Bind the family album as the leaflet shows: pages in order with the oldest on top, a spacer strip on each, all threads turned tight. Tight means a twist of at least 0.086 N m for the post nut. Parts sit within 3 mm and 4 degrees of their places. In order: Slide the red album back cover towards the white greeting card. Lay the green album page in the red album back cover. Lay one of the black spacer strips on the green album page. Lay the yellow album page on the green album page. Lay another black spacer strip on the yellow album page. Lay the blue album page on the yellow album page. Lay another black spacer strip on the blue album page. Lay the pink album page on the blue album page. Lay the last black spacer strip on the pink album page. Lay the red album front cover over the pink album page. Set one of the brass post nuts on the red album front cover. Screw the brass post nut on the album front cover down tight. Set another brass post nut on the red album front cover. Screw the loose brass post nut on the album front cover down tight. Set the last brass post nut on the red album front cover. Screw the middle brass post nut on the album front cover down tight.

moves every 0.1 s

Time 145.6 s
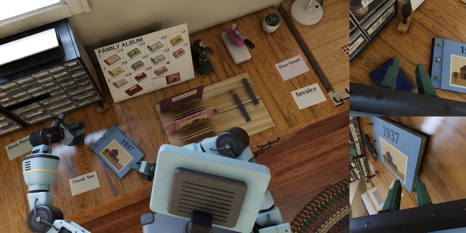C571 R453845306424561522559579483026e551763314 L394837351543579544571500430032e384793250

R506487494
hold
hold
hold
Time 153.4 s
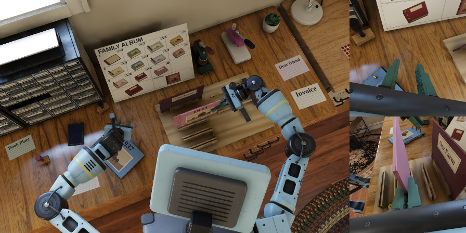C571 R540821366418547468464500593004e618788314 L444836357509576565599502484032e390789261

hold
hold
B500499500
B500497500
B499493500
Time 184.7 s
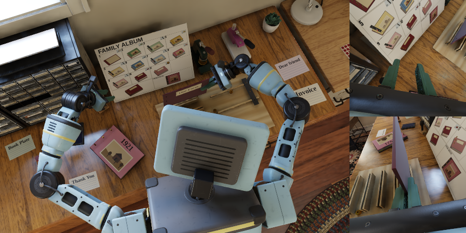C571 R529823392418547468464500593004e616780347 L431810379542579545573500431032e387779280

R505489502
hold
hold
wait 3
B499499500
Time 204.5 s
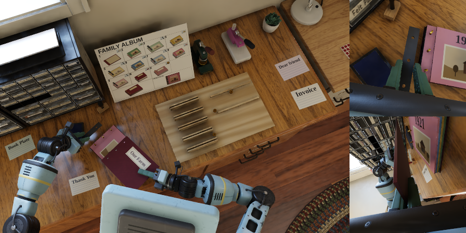C571 R462829299407518532514598487004e588832269 L399842342540582541572500430023e363794243

L502501500
L511502500
L521503499501501499500
L528503499
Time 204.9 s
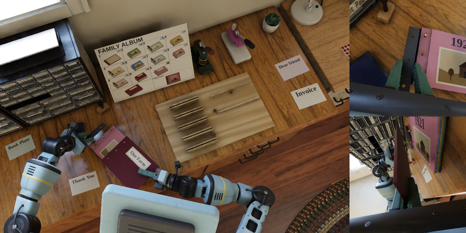C571 R462829299407518532514598487004e588832269 L405843341541581542571500430023e364795243

L529503499
L525504498
L517505499
L509507499500500499500
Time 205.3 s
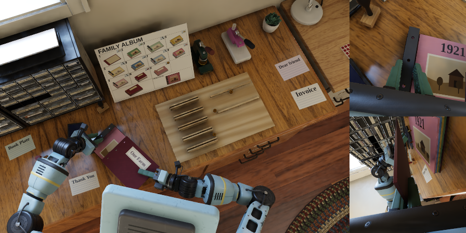C571 R462829299407518532514598487004e588832269 L415845341541581542571500430023e365795245

L503508499
L501510499
L500509500e501501501
L500506500
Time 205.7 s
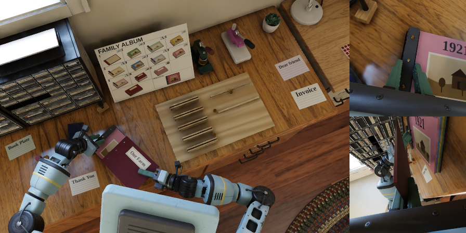C571 R462829299407518532514598487004e588831269 L415849341541581541571500430023e366797245

hold
hold
L500500500
R499500501 L500500500500500500510
R496501504 L500500500500500500509
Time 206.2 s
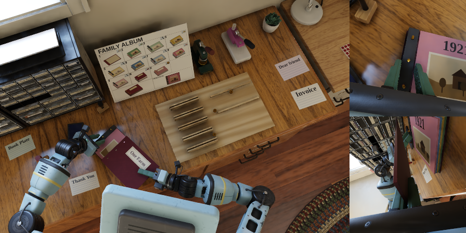C571 R461829300407518532514598487004e588832269 L415849341541581542571500430033e366797245

R491503508 L500498500
R487506512 L498490501
R484507515 L494481503
R482508518 L481480509501500500500
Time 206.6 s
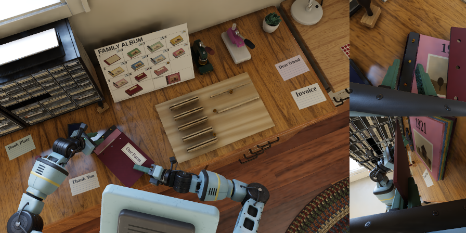C571 R456831305407517532514598487004e583832272 L413844341541581542571500430032e366795245

R480509519 L469483514501500499500
R481508517 L464487517501500498500
R484506515 L465489517502499499500
R489505512 L470492513
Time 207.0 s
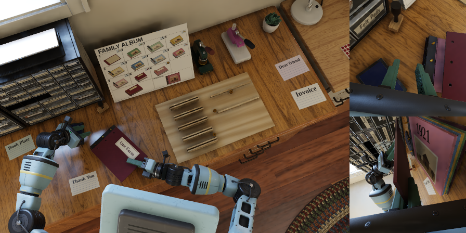C571 R448835313407518532514598487004e574832276 L398838349542579544572500430032e367794247

R492504508 L479494510501500499500
R496502504 L489497505
R499500501
L500500500
hold
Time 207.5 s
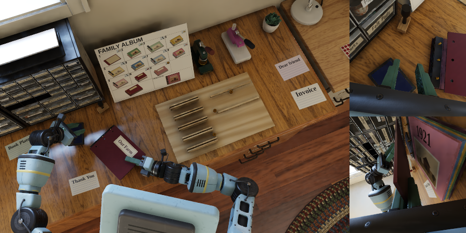C571 R446835314407518532514598487004e572832277 L394837350544579544571500430032e369794249

R499500501
R495502507
R491505512
R491508511
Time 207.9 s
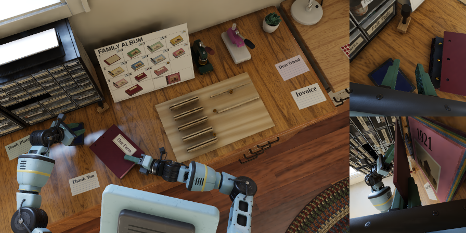C571 R445836316407518532514598487004e570831279 L394837350543579544571500430032e369794249

R495508507500500501500
R498506503
hold
R500500499
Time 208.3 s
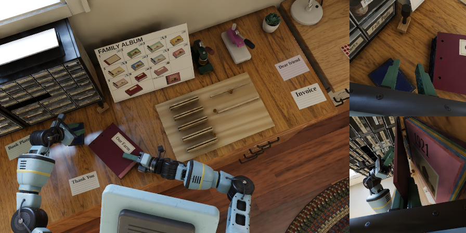C571 R443839319407517532513598487004e568831279 L394837350543579544572500430032e369794249

hold
hold
R500502500500499500500
R500504499
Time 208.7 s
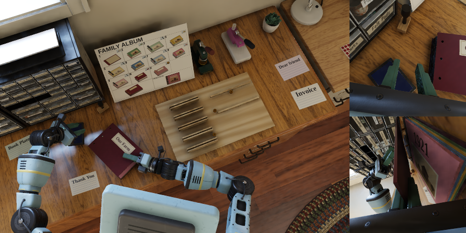C571 R443839318407517532514598487004e568831279 L394837350543579544571500430032e369794249

R501508500
R501510499
R500507499
hold
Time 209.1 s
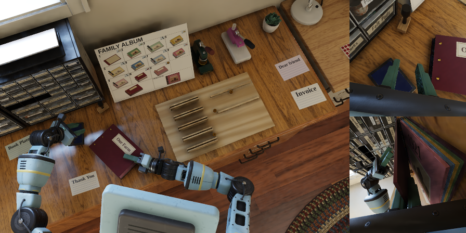C571 R443842318407517532513598487004e568833278 L394837350543579544572500430032e369794249

hold
hold
R500501500499499499522 L513500499
R500501500499499498500 L528500498501501500500
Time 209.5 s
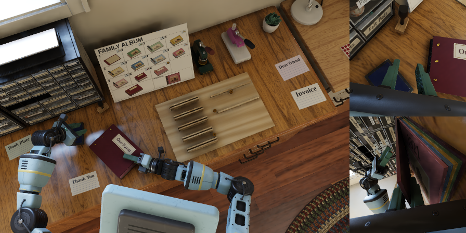C571 R443843318407517531513598486018e568833278 L398837350544579544571500430032e369794249

R502501498499499495500 L541501496501503499500
R504501496499499491500e504486508 L547501495501503499500
R505501495499498489500 L551501495501503499500
R506502493498498487500 L552501494501503498500
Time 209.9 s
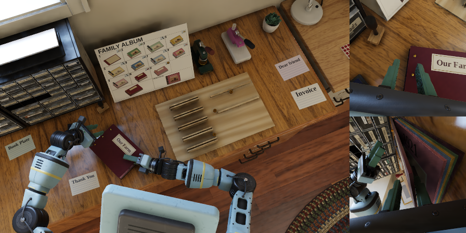C571 R445843317409530529526595485026e569827281 L418838348546577543568500427032e370794249

R506503494498498487500 L552501494501503498500e509498508
R506503493498498487500 L551501495501503499500
R506502494498498486500 L551500495501504499500
R507502494498498486500 L549501494501503498500
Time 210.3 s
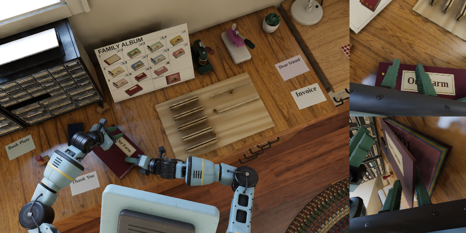C571 R447844314416548526545588483026e570817287 L440838345550576542565500424032e375794253

R506502494498498487500 L540501495501502499500
R507502493498498488500 L529501497501502499500
R508502492499498491500 L516500499
R509502490500499495500
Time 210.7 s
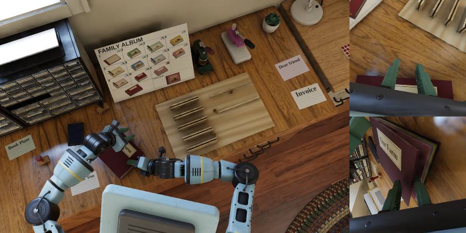C571 R450846311424561522558580483026e569809290 L451839344552575542563500422032e380794256

R511500489
R512495489500500499500
R512487489
R510482490
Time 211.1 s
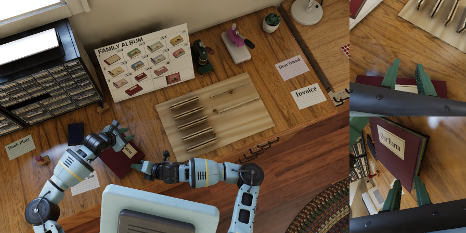C571 R455842306424562523559579483026e573808289 L451838344552575542563500422032e380794256

R506486494
hold
hold
hold
hold
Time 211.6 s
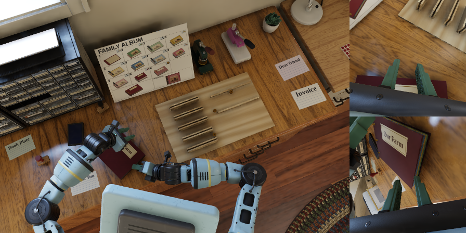C571 R456840305424562523559579483026e575806288 L451839344552575542563500422032e380794256

B501499499
B507497495
B520492488
B534485479
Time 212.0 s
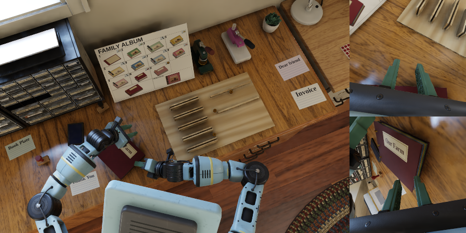C571 R460839310425562525559579482026e577806291 L455838350553574541561500421032e382794262

B545479472
B552476467
B553476466
B551477467
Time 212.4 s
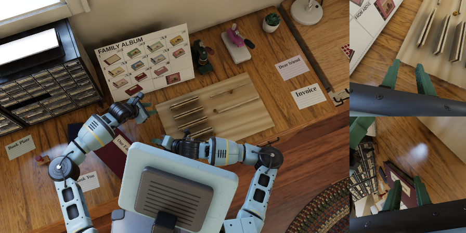C571 R479840337428562532557579476026e593806305 L478839377556575535553500415032e395794294

B546479471
B536484477
B523489485
B509496493
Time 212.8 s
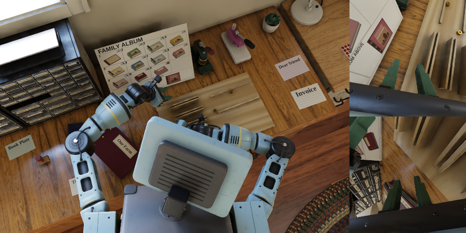C571 R492840352430562535555579472026e605806314 L493839392558575531548499412032e407794318

hold
R499499498500500500500
hold
hold
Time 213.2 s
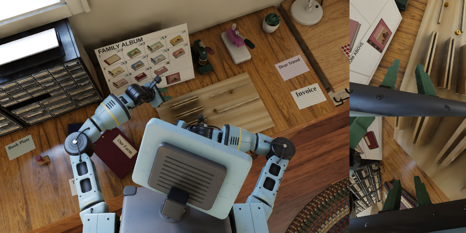C571 R492840352430561536555579472026e605806314 L493838391558575532548500412032e407794318

hold
hold
hold
R494496490500499500500 L514500496500501500497
R487492478500497500500 L529501492500502499500
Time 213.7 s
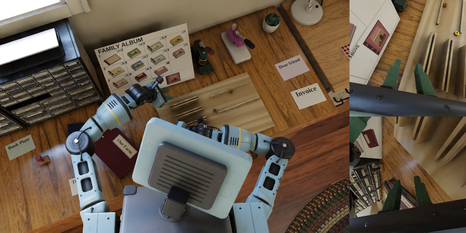C571 R490839349429561535555579473026e605806314 L497839390559574531547499412029e408794318

R481488467500496500500 L542501488501502499500
R479486461500496500500 L548501487501503499500
R476485458500495500500 L552500486501503498500
R476485458500495500500 L552501486501503498500
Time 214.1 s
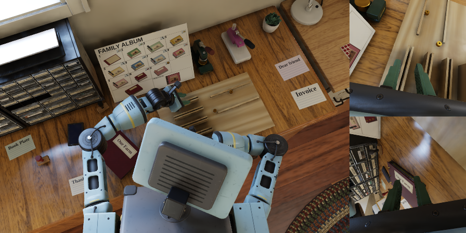C571 R482834335427561531557579476026e599807318 L515839385562573530544499410029e420795321

R476485459500495500500 L552501486501503499500
R476485458500495500500 L552501486501503499500
R476485458500495500500 L551501486501503499500
R478485460500496500500 L548503486501503498500e538500501
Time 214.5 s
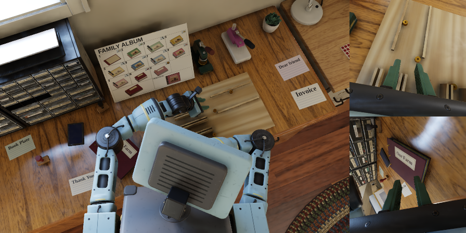C571 R471827317425561525558579480026e586807322 L537840379564572527540500408029e436796323

R482488467500496500500 L535509490
R486491477500497500500 L519514495501501499500
R492495488 L507512498
L502505499
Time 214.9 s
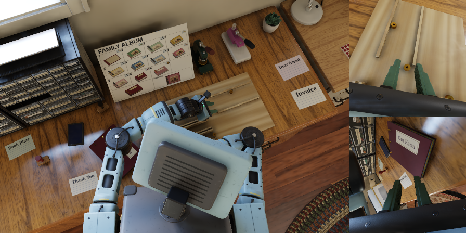C571 R465823306425562522559579483026e576806325 L548844376566570527537500407029e445798323

R500500499
L500500500
L501501501500500500497
L506509501
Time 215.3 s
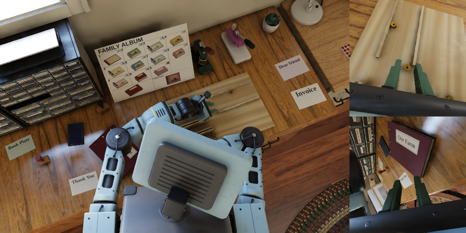C571 R465823306424562522559579483026e575806325 L548845376566570527537500407026e445798322

L511518501
L510520501
L505517501
L501510501
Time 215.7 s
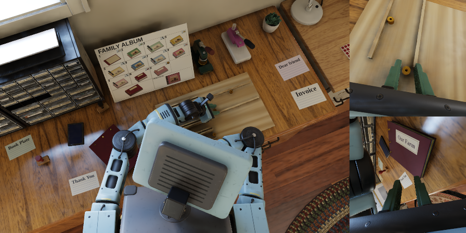C571 R465823306424562522559579483026e575806325 L551853376566570527537500407026e450803321

hold
hold
L500500500500500500474
hold
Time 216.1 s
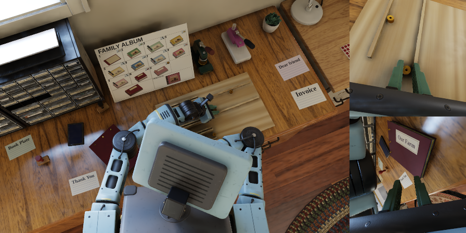C571 R465823306424562522559579483026e575806325 L551853376566570527537500407015e450803321

hold
hold
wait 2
R488508505 L496486499
R475517510 L490472497
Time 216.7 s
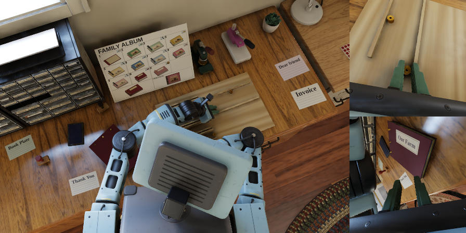C571 R464824307424561523559579483026e574807325 L551851376566570527537500407015e449802321

R464524513e474510500 L474468495500501500500
R460528516 L460474494500503500500
R461530516 L450480493500503500500
R467529513 L447485492499503500500
